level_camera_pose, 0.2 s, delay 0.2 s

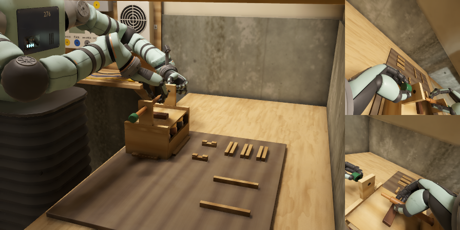R -45 312 1036, 14 90 41, 94 0 -33, 8, tips 13 28 104, 20 49 106, 5 49 105. L 5 314 1172, -28 5 -96, -88 -42 24, 14, tips 12 -26 105, 20 -51 105, 5 -53 105. Base. Camera 1272, 0 33 94, 100 0 0
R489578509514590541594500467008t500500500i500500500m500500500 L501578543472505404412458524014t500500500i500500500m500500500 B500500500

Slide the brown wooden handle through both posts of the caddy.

R492578517516590540593500464000t501511497i499495498m500496498 L501578543472505404412458524000t502485496i498509497m500506498
